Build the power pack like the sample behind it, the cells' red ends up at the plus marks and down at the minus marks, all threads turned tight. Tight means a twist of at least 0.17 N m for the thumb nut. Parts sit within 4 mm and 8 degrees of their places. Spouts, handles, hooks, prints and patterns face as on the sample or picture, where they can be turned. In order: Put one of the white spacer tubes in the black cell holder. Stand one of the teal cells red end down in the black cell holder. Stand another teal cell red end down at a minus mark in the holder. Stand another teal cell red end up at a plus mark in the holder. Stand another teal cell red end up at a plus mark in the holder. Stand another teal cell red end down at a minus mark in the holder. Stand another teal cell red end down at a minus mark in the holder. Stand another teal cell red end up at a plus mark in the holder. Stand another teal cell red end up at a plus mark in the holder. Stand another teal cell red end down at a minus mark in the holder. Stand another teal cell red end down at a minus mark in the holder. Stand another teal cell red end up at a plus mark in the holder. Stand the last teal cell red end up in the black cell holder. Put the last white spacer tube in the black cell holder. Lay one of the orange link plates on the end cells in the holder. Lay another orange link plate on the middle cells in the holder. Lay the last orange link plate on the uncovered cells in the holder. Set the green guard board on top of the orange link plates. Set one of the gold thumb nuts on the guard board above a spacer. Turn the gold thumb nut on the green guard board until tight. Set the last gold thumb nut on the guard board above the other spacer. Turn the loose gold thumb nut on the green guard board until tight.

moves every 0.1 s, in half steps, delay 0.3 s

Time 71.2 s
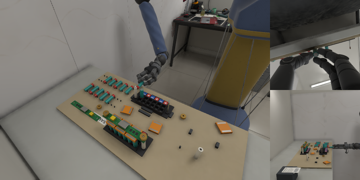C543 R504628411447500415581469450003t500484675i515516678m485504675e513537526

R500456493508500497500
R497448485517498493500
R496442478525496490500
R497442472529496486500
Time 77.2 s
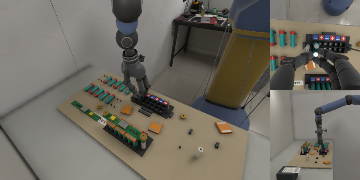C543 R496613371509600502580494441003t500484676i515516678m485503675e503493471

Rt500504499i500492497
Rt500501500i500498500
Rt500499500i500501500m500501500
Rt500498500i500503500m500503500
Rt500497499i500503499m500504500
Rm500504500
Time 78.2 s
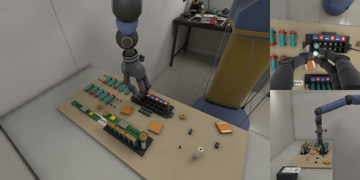C543 R496613371509600502580494441010t500480676i515519678m485507675e503493471

R503482500m500504502
R501474502m500503501
R501470502t500499501
R502472499
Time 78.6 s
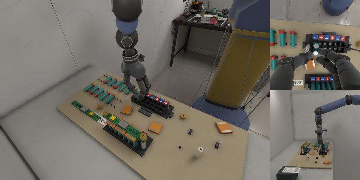C543 R496612371509600502580494441015t500480676i515520678m485516677e503493471

R503480498m500501500
hold
R503494500
hold
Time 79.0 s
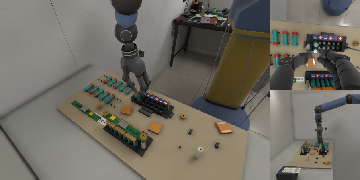C543 R496607371509600502580494441017t500479677i515520678m485518678e503491472

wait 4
R504488502500498500500t500495500i500505500m500506500e501496494
R502480503500496500500t500486500i500513500m500514500e502488499
R500476507498488501500t500479500i500521500m500521500
R497480512498480501500t500477500i500523500m500524500
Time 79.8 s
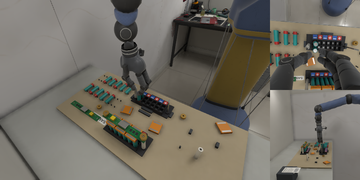C543 R496606371509600502580494441018t500479677i515520678m485519678e503490472

R495488516497472500500i500517500
R494500519497466500500
R494504522497462502500
R494504522497462502500
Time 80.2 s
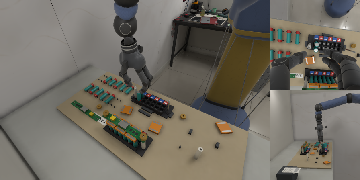C543 R495603372509600502585494448057t500459677i515539679m485539678e503488474

R494504522497462502500
R494506522497462502500
R494506522498462501500e500496510
R492506523498462501500
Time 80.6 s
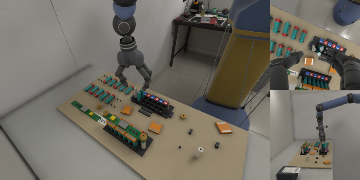C543 R493604377507600502597493477074t500451677i515548679m485548678e503489479

R493506520497462502500
R494510522497462502500
R492514523498462501500
R492518523498462501500
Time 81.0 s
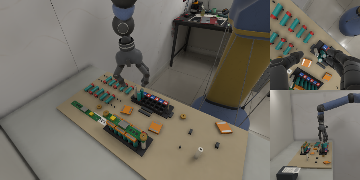C543 R491606382506600502600494506074t500451677i515548679m485548678e503488482

R493522520498462501500
R494524522498462501500
R494524522498462504500e500504510
R494524522498464504500
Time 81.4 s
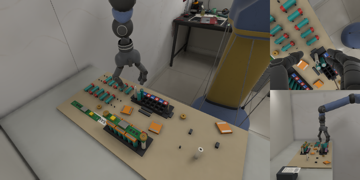C543 R489610386504600502594495535074t500451677i515548679m485548678e503490486

R494522519498468501500
R496522515498474501500
R498518511498482501500
R500512507500490500500
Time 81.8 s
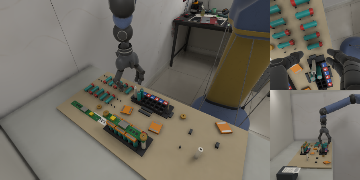C543 R487616390502600502582497557074t500451677i515548679m485548678e503490488

R502504503
hold
R503496500
hold
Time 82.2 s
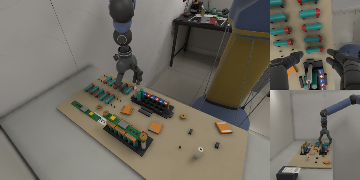C543 R486620393502600502573497569074t500451677i515548679m485548678e503492489

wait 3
R503502500
R502510499500498503500
R502520499
R503522500
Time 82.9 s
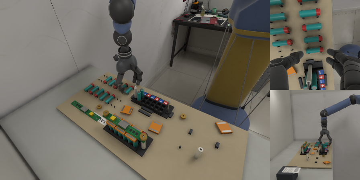C543 R486621393502600502573497569074t500451677i515548679m485548678e503492489

R503518500
R503510500
hold
Rt500499500
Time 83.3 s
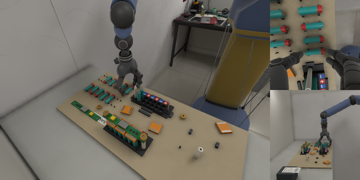C543 R486625393501600502572498569074t500451677i515548679m485548678e502494488

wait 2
Rt500508500i500491500m500492500
Rt500512500i500488500m500488500
Rt500501500i500499500m500499500
Rt500506499i500497499m500497500
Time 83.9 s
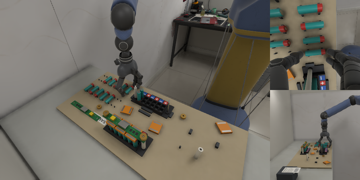C543 R486626392501600501572498569074t500451677i515548679m485548678e502494488

Rt500508498i500495498m500496499
Rt500513498i500491498m500492499
hold
Ri500491499m500495500
